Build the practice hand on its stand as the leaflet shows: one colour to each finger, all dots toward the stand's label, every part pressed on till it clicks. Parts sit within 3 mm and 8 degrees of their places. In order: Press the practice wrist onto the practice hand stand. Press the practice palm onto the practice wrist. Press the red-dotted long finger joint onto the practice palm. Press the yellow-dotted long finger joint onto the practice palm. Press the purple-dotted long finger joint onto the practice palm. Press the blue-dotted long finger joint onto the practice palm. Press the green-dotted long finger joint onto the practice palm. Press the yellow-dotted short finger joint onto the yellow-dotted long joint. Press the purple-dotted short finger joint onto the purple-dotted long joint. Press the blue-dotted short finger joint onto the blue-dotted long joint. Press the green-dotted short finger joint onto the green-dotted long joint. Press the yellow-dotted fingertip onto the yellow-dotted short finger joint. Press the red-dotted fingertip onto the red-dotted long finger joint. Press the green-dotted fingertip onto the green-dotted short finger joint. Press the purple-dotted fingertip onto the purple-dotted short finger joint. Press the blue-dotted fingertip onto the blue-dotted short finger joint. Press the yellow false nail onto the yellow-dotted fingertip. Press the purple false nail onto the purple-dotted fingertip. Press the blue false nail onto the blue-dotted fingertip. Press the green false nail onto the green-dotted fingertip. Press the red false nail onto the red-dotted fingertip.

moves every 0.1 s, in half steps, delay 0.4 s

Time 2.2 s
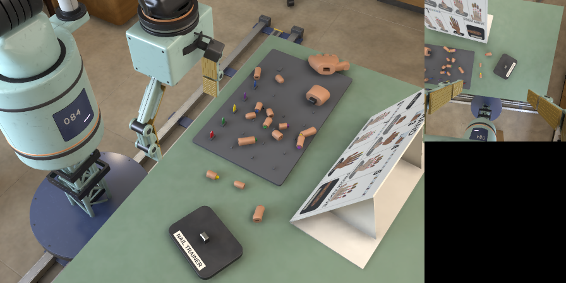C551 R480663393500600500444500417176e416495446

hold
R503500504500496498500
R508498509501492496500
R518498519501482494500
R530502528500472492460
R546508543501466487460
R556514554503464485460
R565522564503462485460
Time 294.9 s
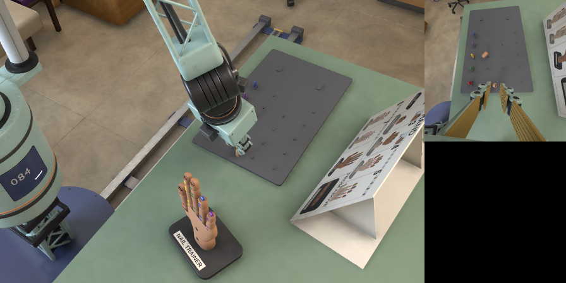C551 R507723428516593534572513432028e448536412

hold
R499506506495504495500
R499512513488510490500
R497514515486512491500
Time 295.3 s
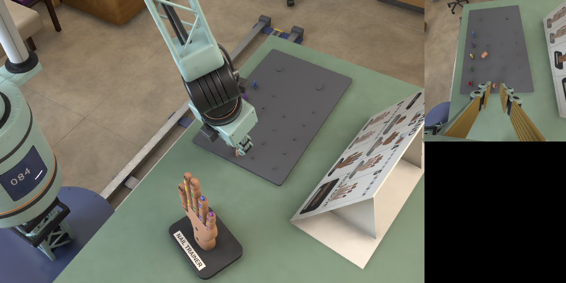C551 R507723428516593534572513431028e448536412

R496512509488510490500
R498514509490508492500
R502526510
R508534509
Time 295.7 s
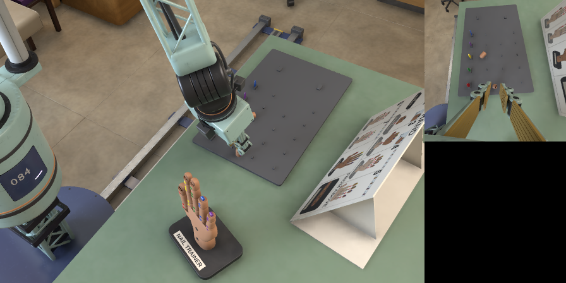C551 R507725430522594527568505427028e448535416

R507530505
R503514504
R504506501
hold
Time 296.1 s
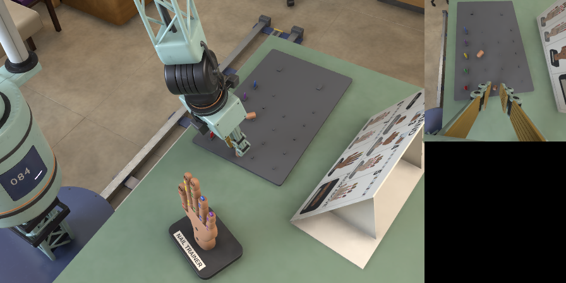C551 R508730432526594522566500425028e452538420

R502502502
hold
hold
hold
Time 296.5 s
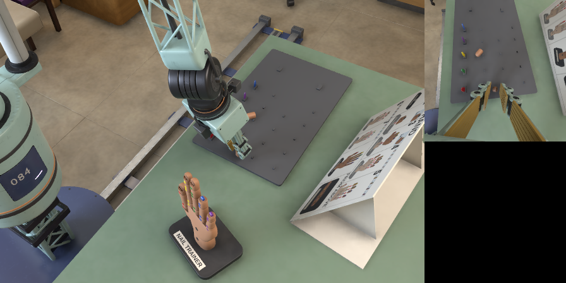C551 R508733433526594522566500425028e454540420

R500500500500500500479
hold
hold
hold
hold
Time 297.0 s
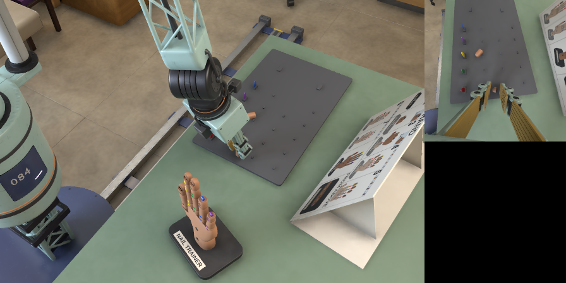C551 R508733433526594522566500425027e454540420

hold
hold
hold
R500492500
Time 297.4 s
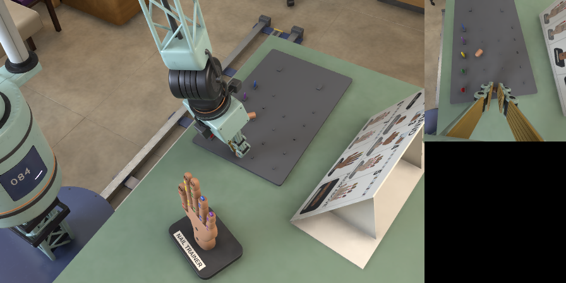C551 R508733433526594522566500425014e454540420

R500482498500502498500
R499464496499508496500
R498450492501512494500
R495440487502518491500
R496438480502524489500
R495440475499526488500
R494442473498526488500
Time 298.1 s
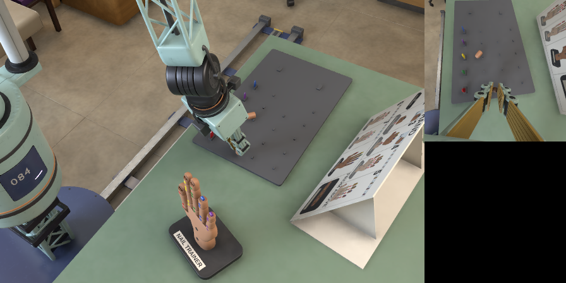C551 R509728432529594521563498422014e448535421

R493444467498526488500
R493444465496526489500
R491446459494526489500
R491450457492526491500
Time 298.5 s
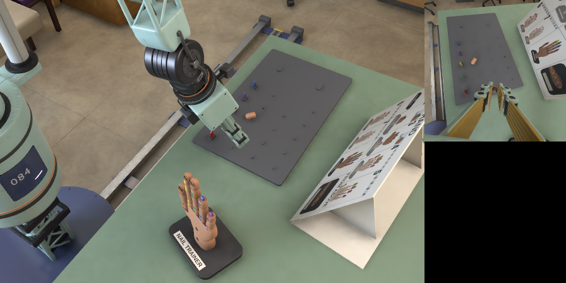C551 R507715428539591516549494413014e436525421

R490452453492526491500
R490456453492528491500
R487456450491528494500
R489458447491528494500
